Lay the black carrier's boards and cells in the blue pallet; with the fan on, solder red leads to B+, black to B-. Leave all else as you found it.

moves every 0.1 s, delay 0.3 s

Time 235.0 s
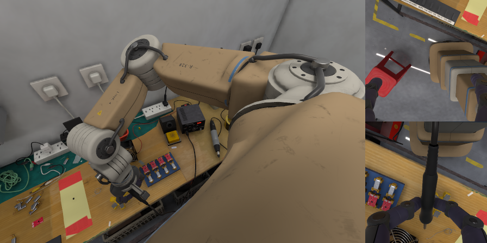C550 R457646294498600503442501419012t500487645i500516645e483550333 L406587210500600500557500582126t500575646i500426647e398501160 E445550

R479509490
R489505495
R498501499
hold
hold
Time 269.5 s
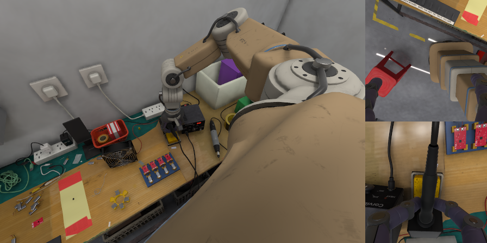C550 R490650364496600509406499465012t500487645i500516645e534546361 L406587210500600500557500582126t500575646i500426647e397502159 E445550

hold
hold
hold
hold
Rt500519490i500470484
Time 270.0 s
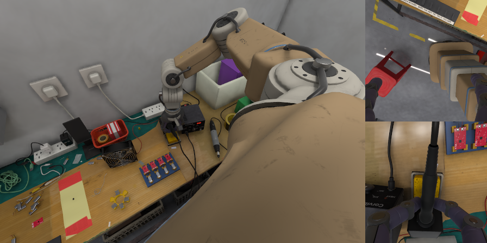C550 R490650364496600509406499465012t500487645i500516645e534546361 L406587210500600500557500582126t500575646i500426647e397502159 E445550

Rt500503499i500494499
Rt500498500i500501500
Rt500497500i500504500
Rt500492500i500507500
Rt500491500i500508500
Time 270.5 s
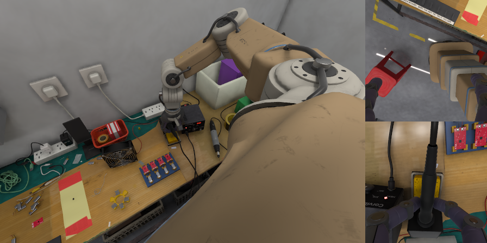C550 R490650364496600509406499465014t500485646i500516646e534546361 L406587210500600500557500582126t500575646i500426647e397502159 E445550

Ri500505500
Rt500497500i500502500
hold
hold
R501498499
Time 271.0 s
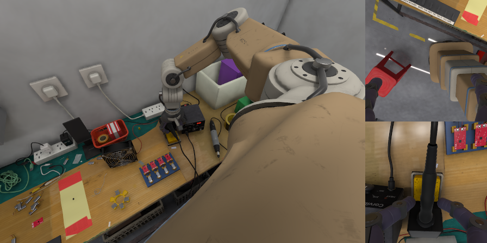C550 R490650364496600509406499465032t500475646i500524646e534546361 L406587210500600500557500582126t500575646i500426647e397502159 E445550

R501495498
R501492498
R501490498
R501488498
R501487498
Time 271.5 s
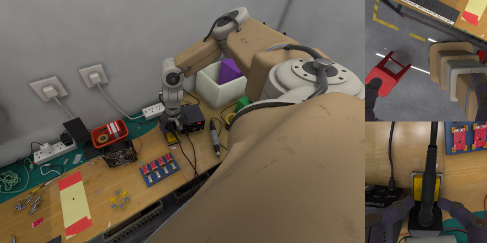C550 R490649364496600509406499465032t500475646i500524646e534545362 L406587210500600500557500582126t500575646i500426647e397502159 E445550

R501487499
R501487499
R501487498
R500487498
R500487499
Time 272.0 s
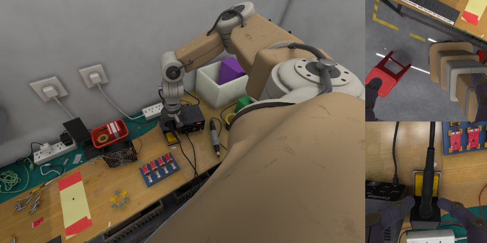C550 R490643363496599509406499465032t500475646i500524646e537542362 L406587210500600500557500582126t500575646i500426647e397502159 E445550

R501486499
R501484500
R500483501500498500500
R501483503499495499500
R502487507498491499500
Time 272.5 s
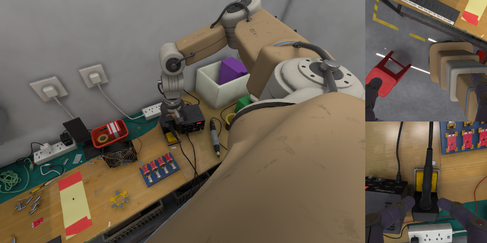C550 R490637363495599509406499465032t500475646i500524646e538539362 L406587210500600500557500582126t500575646i500426647e397502159 E445550

R504491511498486499500
R506495514497480499500
R508498516497476499500
R508500517496472498500e496494500
R508500517496468497500e488494499
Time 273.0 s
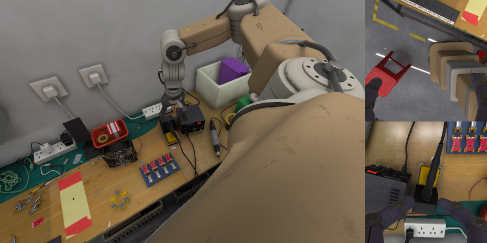C550 R491631367496600505414499449032t500475646i500524646e541536362 L406587210500600500557500582126t500575646i500426647e397502159 E445550

R507499517497467496500
R508499517497466496500
R508499517498466495500
R508500516499466495500e480503499
R508500516499466495500
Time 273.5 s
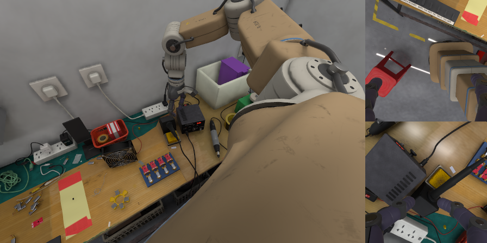C550 R495631377500600496454497411032t500475646i500524646e539534362 L406587210500600500557500582126t500575646i500426647e397502159 E445550

R508500516499466494500
R508499516501466494500e481503497
R508499515501466495500
R508500515502466495500
R508500516503466495500e494503499
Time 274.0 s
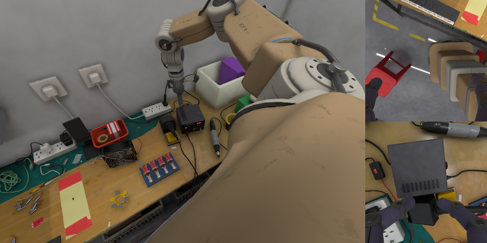C550 R499632386513599497515495401032t500475646i500524646e530534361 L406587210500600500557500582126t500575646i500426647e397502159 E445550

R508500515503467495500e499505501
R508500515503467495500e503504502
R508500515504466496500e510504502
R509499515505466497500e518506503 Le499499502
R509499515505467497500e523507502 Le498499502
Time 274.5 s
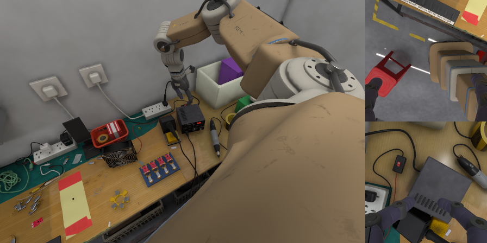C550 R504632396520597511570494429032t500475646i500524646e527535361 L406587210500600500557500582126t500575646i500426647e397501159 E445550

R510500515505467498500e525505502
R509500515505467498500
R508501515506467499500e530503499
R508502514506469500500e531507497
R509503512505473500500e527505497
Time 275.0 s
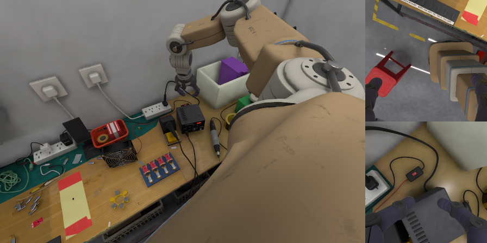C550 R508633405512595530598493483032t500475646i500524646e538538362 L406587210500600500557500582126t500575646i500426647e397502159 E445550

R507504511504477501500
R505506509503482501500
R504507508502487501500
R503505505501492501500
hold
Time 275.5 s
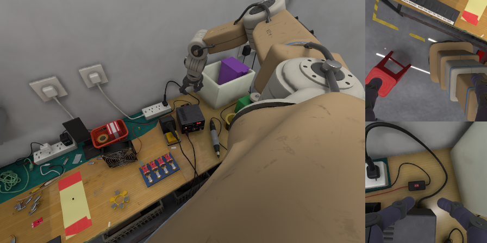C550 R511636413495592540594491532032t500475646i500524646e552540361 L406587210500600500557500582126t500575646i500426647e397502159 E445550

R501499499
hold
hold
R501503501
R502507503
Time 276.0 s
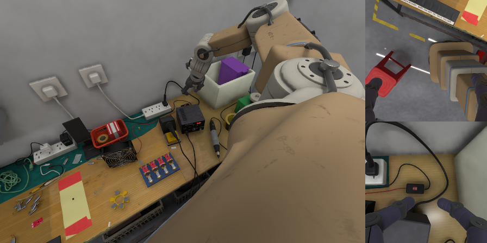C550 R512638415490591540591492541032t500475646i500524646e555541360 L406587210500600500557500582126t500575646i500426647e397502159 E445550

R502509503
R501510502
R500511501
R500512501
R500513500
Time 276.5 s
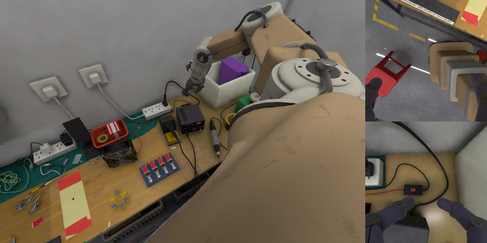C550 R513642417490591540591492541032t500475646i500524646e553542361 L406587210500600500557500582126t500575646i500426647e397502159 E445550

R500513500
R500511500
R500509499
R500506499
R500504499
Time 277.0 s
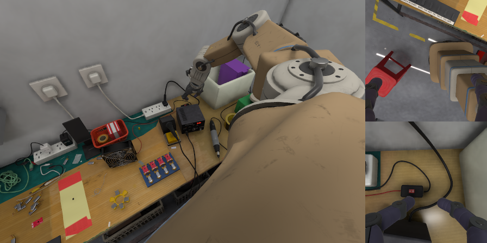C550 R512650418490591540591492541032t500475646i500524646e548547361 L406587210500600500557500582126t500575646i500426647e397502159 E445550

hold
hold
hold
hold
hold
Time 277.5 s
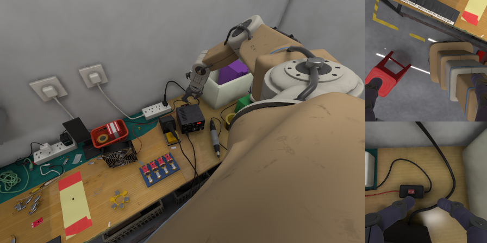C550 R512653418490591540591492541032t500475646i500524646e546549361 L406587210500600500557500582126t500575646i500426647e397502159 E445550

R500497499
hold
hold
hold
hold
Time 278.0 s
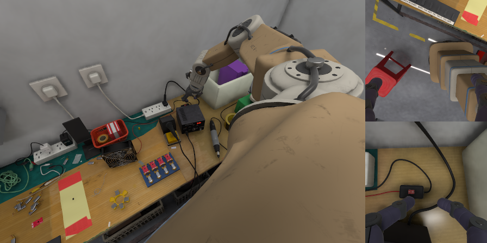C550 R512653418490591540591492541032t500475646i500524646e546549361 L406587210500600500557500582126t500575646i500426647e397502159 E445550

R500505502
R499512506501499500500
R498515507
R499514507
R500511505
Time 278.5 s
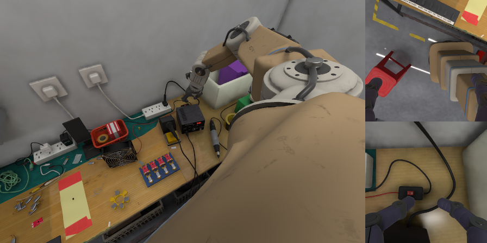C550 R512655420490591540591492541032t500475646i500524646e545550361 L406587210500600500557500582126t500575646i500426647e397502159 E445550

R500507501
R500504499
R501505499
R501506499t500499501
R502505498500500499500t500497502
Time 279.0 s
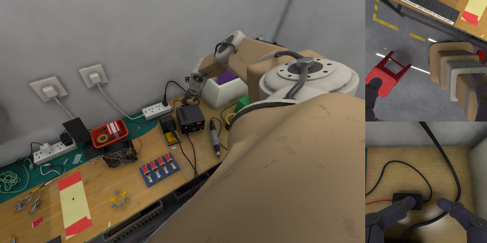C550 R512662423490591540591492542031t500476645i500524646e539558359 L406587210500600500557500582126t500575646i500426647e397502159 E445550

R503505499
R503505499t500495503
R503504499t500494503
R503502499t500493503
R502499499t500492503
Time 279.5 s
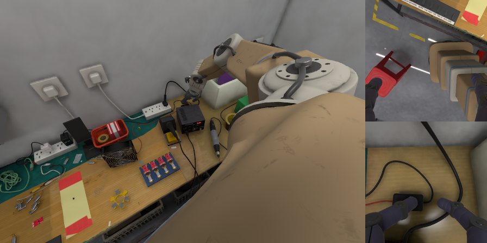C550 R511662424489591541591492542028t500479644i500524646e538559359 L406587211500600500557500582126t500575646i500426647e397502160 E445550

R502495498t500492503
R502487494t500492503
R503480491t500495501
R503475488t500502499
R503475487t500505498
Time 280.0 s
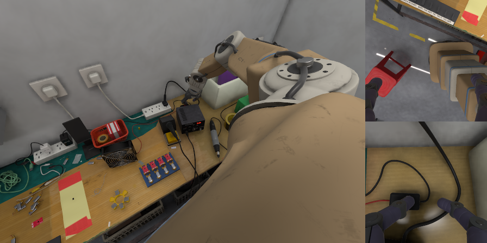C550 R512661422490591540591492542035t500473647i500524646e539558359 L406587210500600500557500582126t500575646i500426647e397502159 E445550

R501484491
R500494496
hold
hold
hold
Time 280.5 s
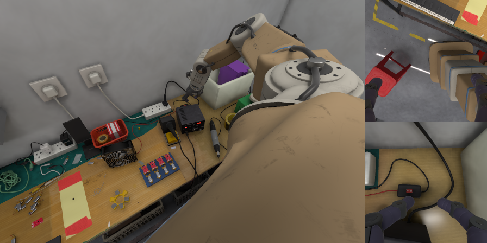C550 R513652418490591541590491542033t500475646i500524646e548548361 L406587210500600500557500582126t500575646i500426647e397502159 E445550

hold
hold
hold
hold
hold
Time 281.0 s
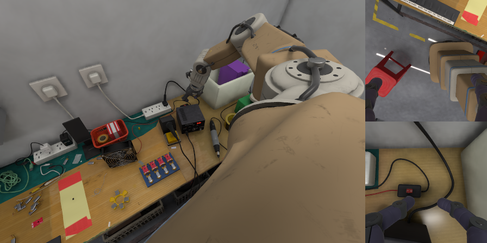C550 R513652418490591541590491542032t500475646i500524646e548548361 L406587210500600500557500582126t500575646i500426647e397502159 E445550

hold
hold
hold
hold
hold
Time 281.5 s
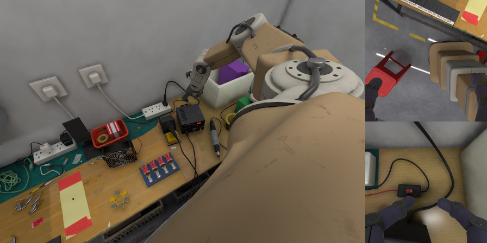C550 R513652418490591541591491542032t500475646i500524646e548548361 L406587210500600500557500582126t500575646i500426647e397502159 E445550

hold
hold
hold
hold
hold
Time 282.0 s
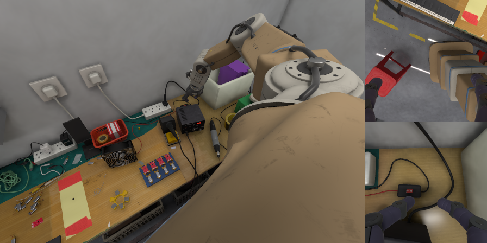C550 R513652418490591541591491542032t500475646i500524646e548548361 L406587210500600500557500582126t500575646i500426647e397502159 E445550

hold
hold
hold
hold
hold
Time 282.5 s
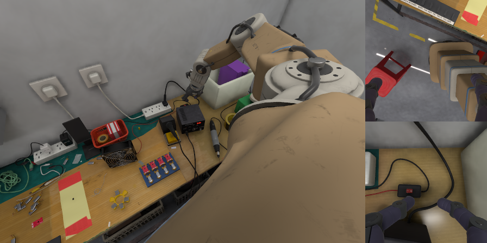C550 R513652418490591541591491542032t500475646i500524646e548548361 L406587210500600500557500582126t500575646i500426647e397502159 E445550

hold
hold
R501497499t500499500i500501501
R501495498t500487500i500513501
R501492498t500475500i500525501
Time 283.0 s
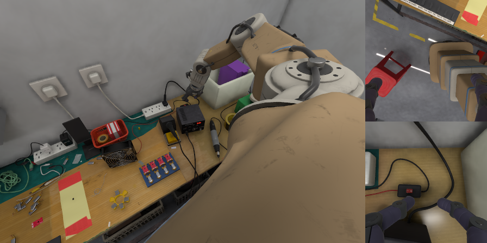C550 R513652418490591541591491542032t500475646i500524646e548548361 L406587210500600500557500582126t500575646i500426647e397502159 E445550

R500489498t500466500i500535500
R500487497t500462499i500539499
R501485496t500463494i500539493
R501482497t500476493
R501481497t500490495
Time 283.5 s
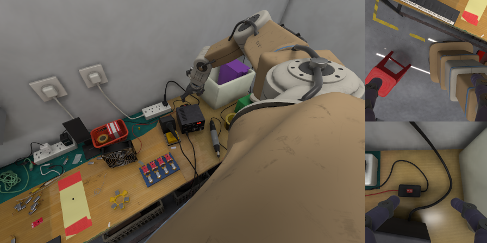C550 R513649418490591541591491542088t500447647i500551648e549547361 L406587210500600500557500582126t500575646i500426647e397502159 E445550

R501482496t500495497
R501482496500501500500
R501482495499503500500t500498499
R501485494497507501500
R502486493496512502500
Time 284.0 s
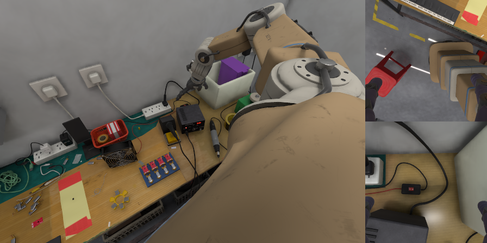C550 R513639416490591541591491541126t500415640i500583641e555542360 L406587210500600500557500582126t500575646i500426647e397502159 E445550

R502487492495517504500
R502489491493522505500
R502490490493524506500
R503491488493525506500
R503493486494525507500
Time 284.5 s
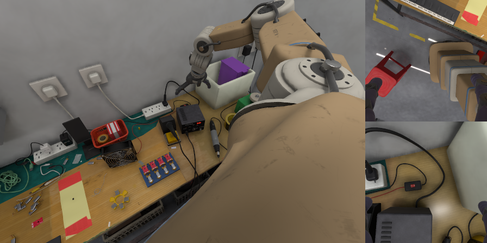C550 R514633413494593536598498522126t500415640i500584641e556540360 L406587210500600500557500582126t500575646i500426647e397502159 E445550

R504494486494525508500
R505496485495525508500
R505497483496526509500
R504498482498525509500
R505499482498525509500
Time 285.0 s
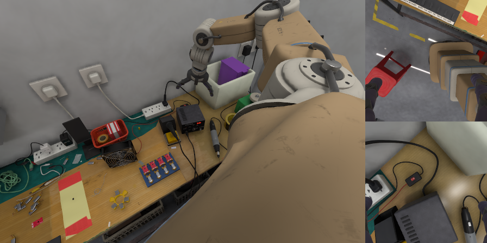C550 R516630407496596527596511475126t500415640i500584641e558539360 L406587210500600500557500582126t500575646i500426647e397502159 E445550

R505499482499525510500
R505499482500525510500
R505499482501525510500
R504499482502525509500
R504500483503524509500
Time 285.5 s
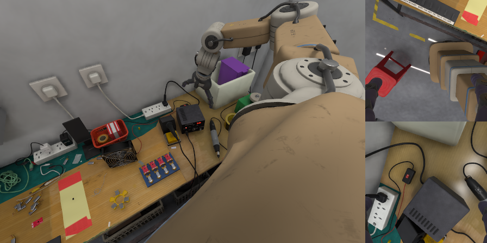C550 R518630398491596527571525434126t500415640i500584641e566540357 L406587210500600500557500582126t500575646i500426647e397502159 E445550

R504502484503522508500
R503505488503517506500
R502508492502511504500
R501509495501506502500
R500509498
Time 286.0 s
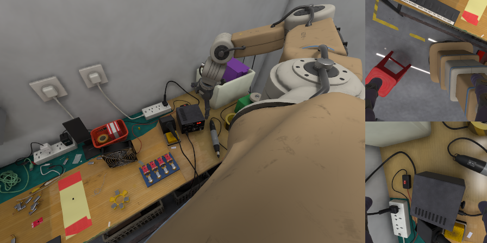C550 R520631390489593536532537413126t500415640i500584641e574540353 L406587210500600500557500582126t500575646i500426647e397502159 E445550

R500507499
R501504499500500500500
R500501498
hold
R500498499
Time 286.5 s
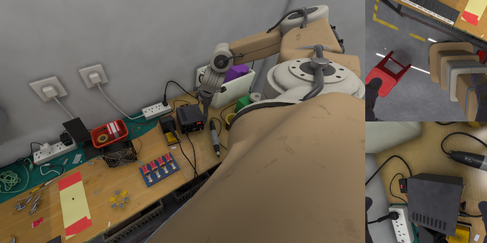C550 R520637389490592538524539411126t500415640i500584641e573541354 L406587210500600500557500582126t500575646i500426647e397502159 E445550

hold
hold
hold
hold
hold
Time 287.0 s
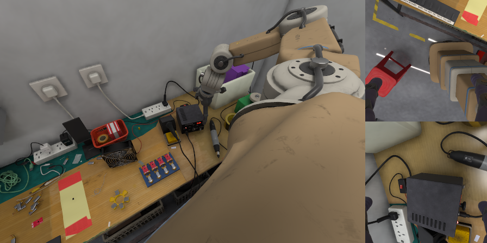C550 R520637389490592538524539411126t500415640i500584641e573541354 L406587210500600500557500582126t500575646i500426647e397502159 E445550

hold
hold
hold
hold
hold
